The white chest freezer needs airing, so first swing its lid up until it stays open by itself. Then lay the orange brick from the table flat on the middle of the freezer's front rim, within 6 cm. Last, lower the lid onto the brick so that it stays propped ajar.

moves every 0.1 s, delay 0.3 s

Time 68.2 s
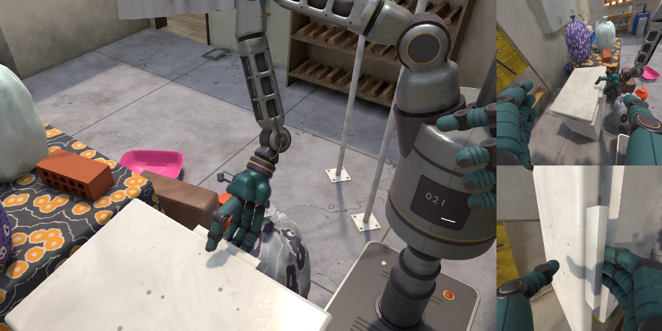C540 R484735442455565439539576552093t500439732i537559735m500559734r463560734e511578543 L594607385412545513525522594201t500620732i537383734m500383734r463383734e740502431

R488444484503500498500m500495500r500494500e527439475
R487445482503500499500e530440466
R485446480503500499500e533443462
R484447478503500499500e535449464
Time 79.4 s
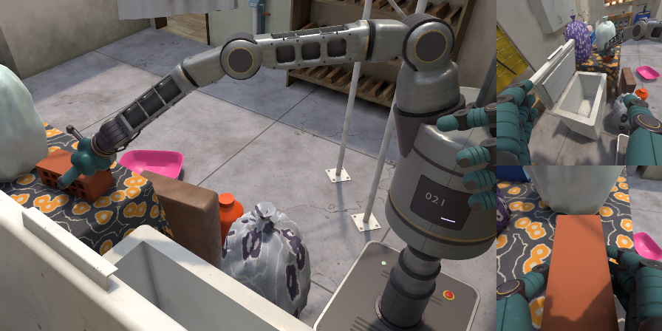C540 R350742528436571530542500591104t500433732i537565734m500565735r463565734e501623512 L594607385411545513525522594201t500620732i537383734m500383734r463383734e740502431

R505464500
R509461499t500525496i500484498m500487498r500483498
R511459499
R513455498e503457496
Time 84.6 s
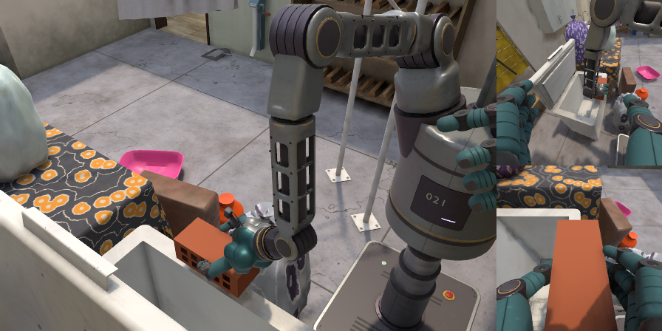C540 R483749440444569546561498579093t500437731i537565735m500558734r463564734e532582435 L594607385411545513525522594201t500620732i537383734m500383734r463383734e740502432

R504501499
hold
R502494500
hold
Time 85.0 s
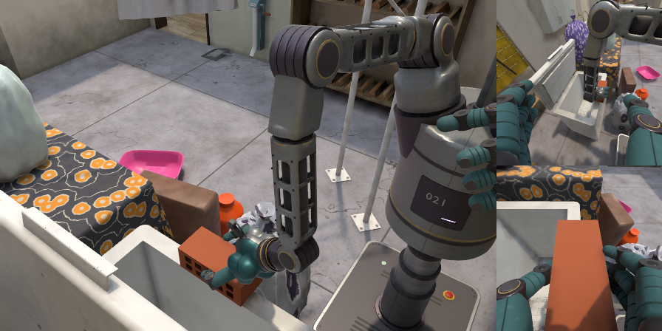C540 R484755439444569546562498579093t500437731i537565735m500558734r463564734e532588433 L594607385411545513525522594201t500620732i537383734m500383734r463383734e740502432

hold
R502494500500500500500
R502495499
R502497499
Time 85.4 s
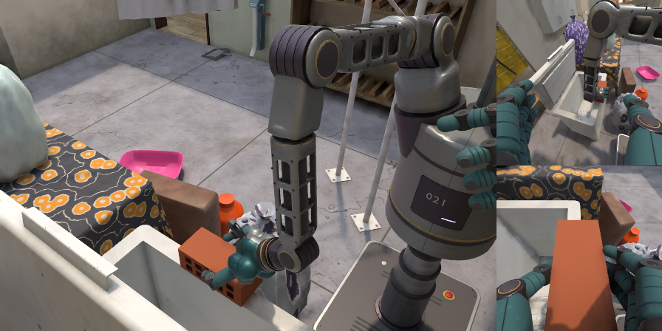C540 R484755439444570545561498579093t500437731i537565735m500558734r463564734e532588433 L594607385411545513525522594201t500620732i537383734m500383734r463383734e740502431

R501499498499500500500
R501499499
R501499499
R502499499
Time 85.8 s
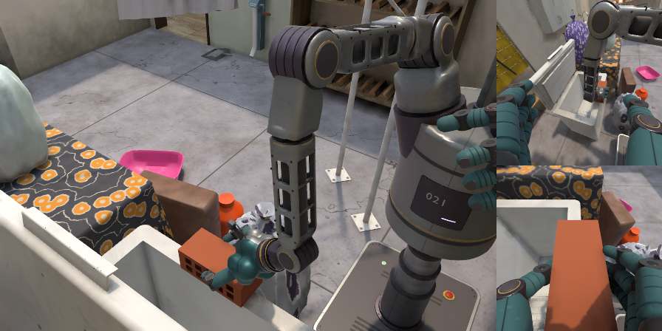C540 R484757439445570545562498579093t500437731i537565735m500558734r463564734e532589433 L594607385411545513525522594201t500620732i537383734m500383734r463383734e740502431

R502500499
R502500500
R502494500
hold
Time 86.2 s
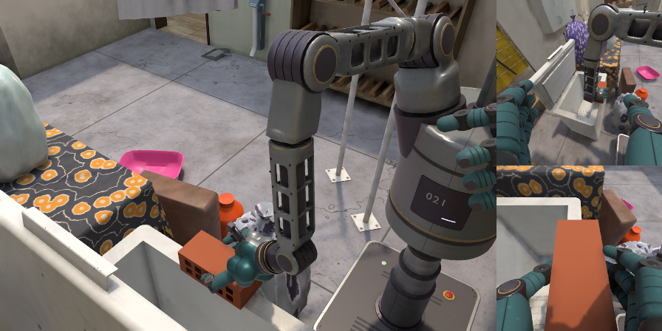C540 R484758439445570545562498579093t500437731i537565735m500558734r463564734e532591433 L594607385411545513525522594201t500620732i537383734m500383734r463383734e740502431

hold
hold
hold
hold
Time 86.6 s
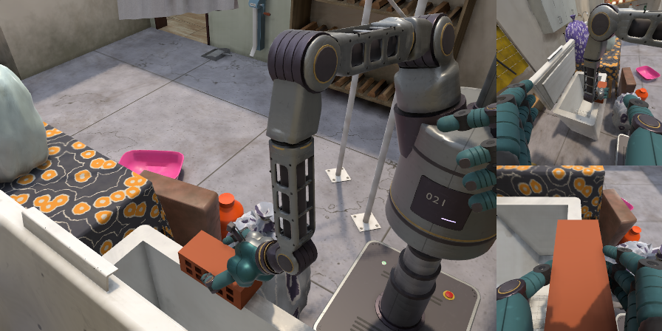C540 R484758438445570545561498579093t500437731i537564735m500558734r463564734e532590433 L594607385411545513525522594201t500620732i537383734m500383734r463383734e740502431

R502495500i500485499m500491499r500485499
R501500501t500511499i500493500m500496500r500493500
Rt500499500i500501500m500501500r500500501
R501500501r500501500
